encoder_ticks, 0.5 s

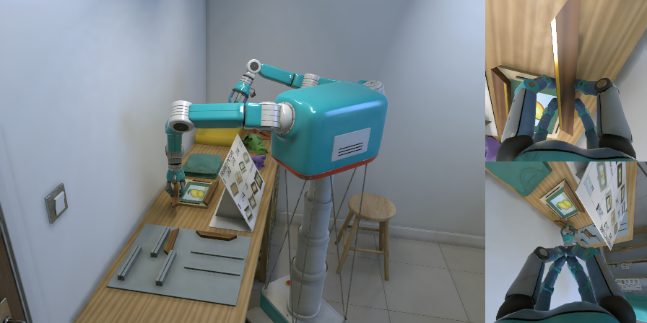R joints 85 5 -47 52 91 -80 -89, 492 144 397, -13 57 -81, -81 41 41, 5, tips 0 -9 124, 9 0 123, 0 9 123, -9 0 123. L joints 67 72 -114 85 -81 39 130, 399 494 77, -1 0 -100, -30 95 1, 33, tips 0 23 122, 24 0 122, 0 -24 123, -25 0 122. Torso joints 580. Base. Camera -1107 1143 1079, 74 -49 -46, -54 -84 4
3016,2108,1519,2643,3082,1134,1034,5,0,-9,124,9,0,123,0,9,123,-9,0,123,2810,2868,756,3014,1124,2491,3523,33,0,23,122,24,0,122,0,-24,123,-25,0,122,580,0,0,2048

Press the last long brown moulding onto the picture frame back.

3017,2108,1519,2644,3083,1133,1035,4,0,-9,123,9,0,123,0,9,123,-9,0,123,2802,2657,834,2754,1214,2584,3295,18,0,-6,103,-17,-1,90,0,19,88,16,-1,91,579,0,0,2048
